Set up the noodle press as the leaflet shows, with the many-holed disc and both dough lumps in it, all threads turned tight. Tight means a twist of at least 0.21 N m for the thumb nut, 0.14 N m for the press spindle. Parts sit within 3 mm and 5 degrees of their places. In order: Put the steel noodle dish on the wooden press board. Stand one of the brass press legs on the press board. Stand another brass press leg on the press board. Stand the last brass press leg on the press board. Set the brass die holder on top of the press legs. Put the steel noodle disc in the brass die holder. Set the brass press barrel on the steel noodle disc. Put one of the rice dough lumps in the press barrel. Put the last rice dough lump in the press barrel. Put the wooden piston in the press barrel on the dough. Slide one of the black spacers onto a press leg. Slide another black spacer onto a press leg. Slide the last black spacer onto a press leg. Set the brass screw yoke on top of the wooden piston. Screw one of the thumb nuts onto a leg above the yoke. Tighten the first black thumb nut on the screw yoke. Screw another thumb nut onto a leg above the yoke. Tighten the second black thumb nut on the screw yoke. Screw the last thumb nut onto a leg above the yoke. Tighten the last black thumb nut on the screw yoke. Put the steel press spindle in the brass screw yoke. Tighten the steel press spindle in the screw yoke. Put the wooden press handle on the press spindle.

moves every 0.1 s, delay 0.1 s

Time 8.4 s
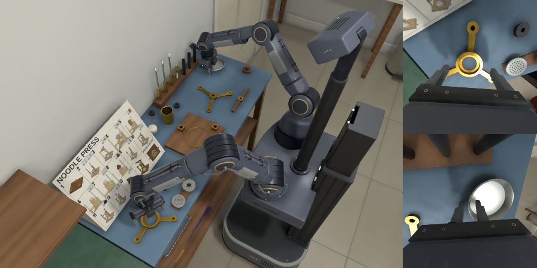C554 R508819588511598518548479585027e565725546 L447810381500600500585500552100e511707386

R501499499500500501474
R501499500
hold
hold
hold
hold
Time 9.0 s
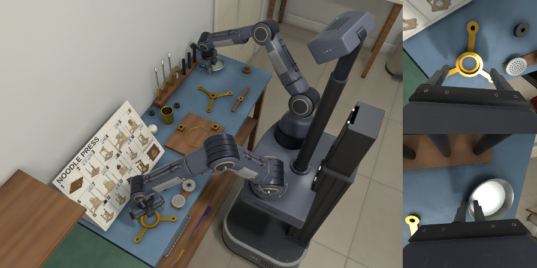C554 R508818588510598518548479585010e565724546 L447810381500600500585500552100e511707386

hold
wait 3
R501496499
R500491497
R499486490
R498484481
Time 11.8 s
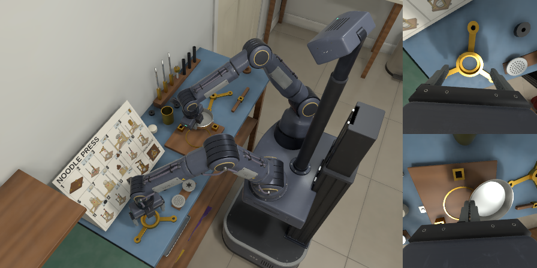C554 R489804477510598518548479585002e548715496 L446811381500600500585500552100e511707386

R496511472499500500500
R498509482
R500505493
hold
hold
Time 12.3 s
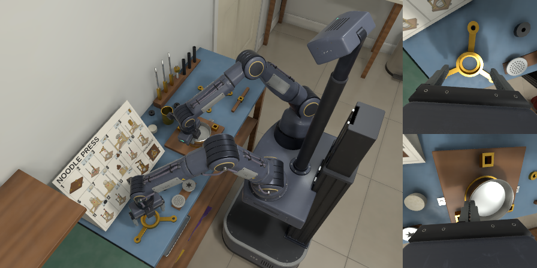C554 R487809466510598518548480585002e544719491 L446811381500600500585500552100e511707386

hold
hold
R501502500
R500505501
R500509501
R501511501501500499500
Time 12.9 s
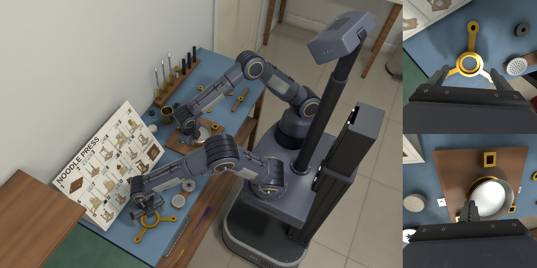C554 R487810466510598517548480585002e543720491 L447810381500600500585500552100e511707386

R501509501
R501506501
hold
hold
R501499500
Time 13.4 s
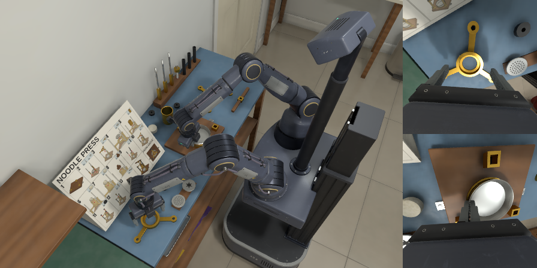C554 R487814467511598518548479585002e542722490 L447810381500600500585500552100e511707386

hold
R501499500500500501520
hold
hold
hold
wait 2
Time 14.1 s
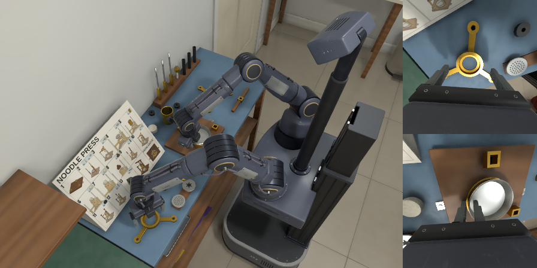C554 R487814466510598518548479585022e542722490 L447810381500600500585500552100e511707386

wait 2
R501495499
R500489499
R498479499
R495473502500499502500
R490473512501499505500
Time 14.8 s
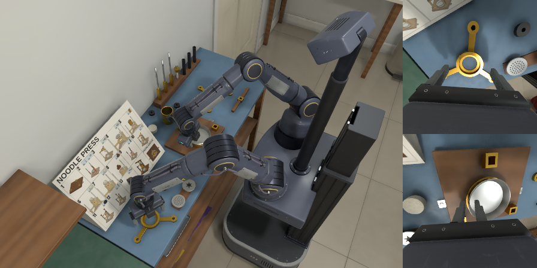C554 R486810466510598518548479585022e543721490 L447811381500600500585500552100e511707386

R485476524502499509522
R479482539504499513500
R475486549504498516500
R474490553504498517500
R473490554505498518500
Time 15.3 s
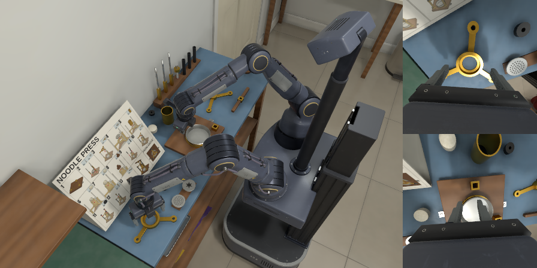C554 R477799480493597523549484586042e549714496 L447810381500600500585500552100e511707386

R473490555505498518500
R473489554504498518500
R473490555504498518500
R473490553504498518500
R475491549504499517500e504501517
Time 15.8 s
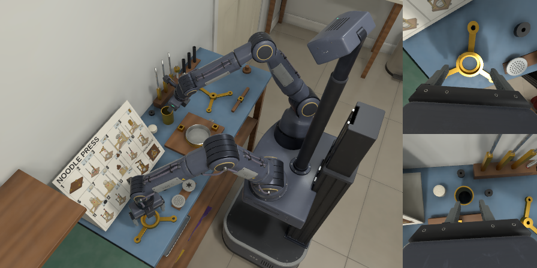C554 R463794508463588529550493586044e555710506 L447810381500600500585500552100e511707386

R479492543503499515500
R485494532502499511500
R491495522502499508500
R496497509
R500499503
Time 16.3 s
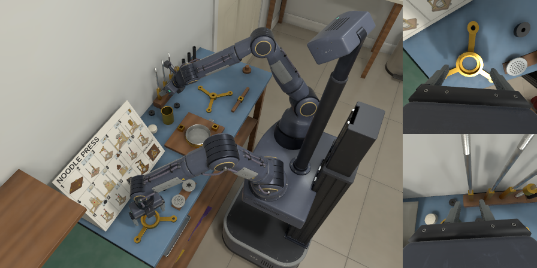C554 R453791528443576532549499587044e556711512 L446810381500600500585500552100e511707386

hold
hold
hold
R497505503
R492512506
R486521510
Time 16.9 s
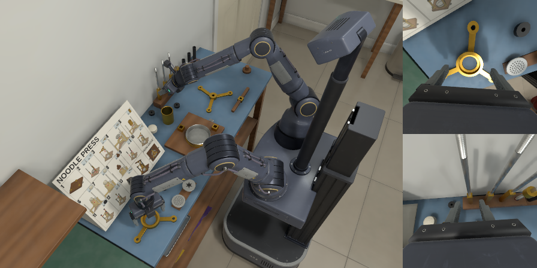C554 R451792529443575533549499587044e555711512 L447810381500600500585500552100e511707386

R483523511
R485520509
R491511505499500501500
R497504502
hold
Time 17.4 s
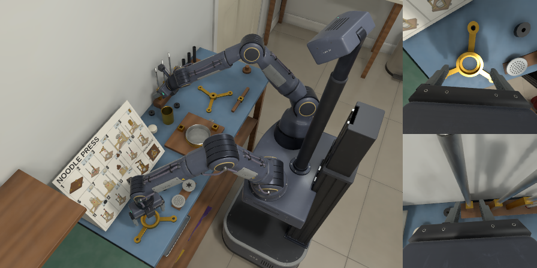C554 R444802533442575532549500587044e547719513 L446811381500600500585500552100e511707386

hold
R502499500500500500460
R502499500500500500460
R501499500500500500460
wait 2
R501499501500500500472
hold
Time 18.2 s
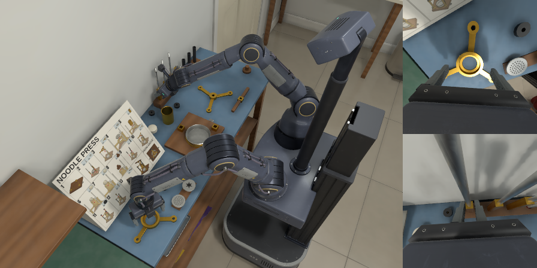C554 R444802533443575532549500587014e547720514 L447810381500600500585500552100e511707386

hold
R502498500
R502492500
R501484500
R501473500
R501467501
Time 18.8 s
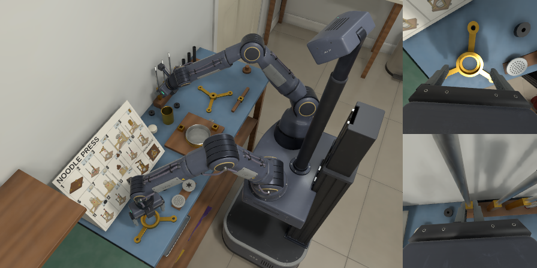C554 R444799533443575532549500587014e548719514 L446811381500600500585500552100e511707386

R501470501
R501478500
R501488500
hold
R502499500
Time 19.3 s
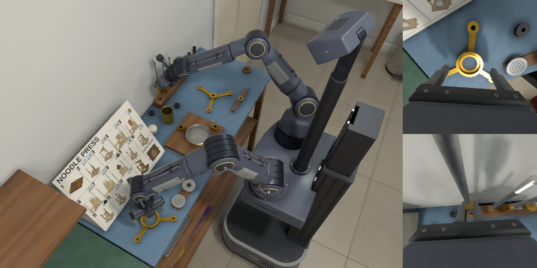C554 R444787533443575532549500587014e552716515 L447810381500600500585500552100e511707386

hold
hold
R504496495
R508494489
R515490479
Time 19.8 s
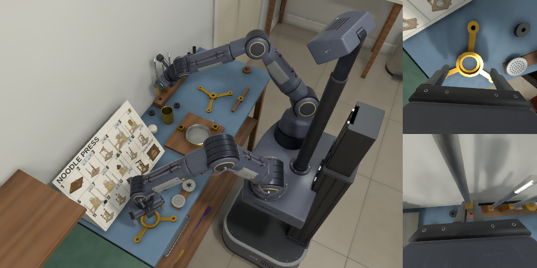C554 R444787533443575532549500587014e552715515 L446811381500600500585500552100e511707386

R520487471
R525485461
R528486457
R530490454
R530495454
